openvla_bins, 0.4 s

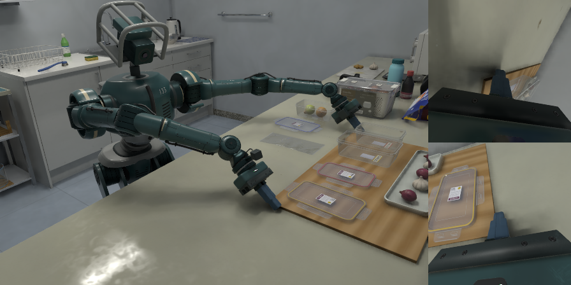R 171 173 959, 61 75 -24, -66 31 -68, 0. L 603 -51 1418, 57 81 -13, 53 -48 -71, 0. Base. Camera 569, -4 -91 -41

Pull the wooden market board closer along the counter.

112 134 110 128 128 128 0 112 136 111 131 126 131 0 128 128 128
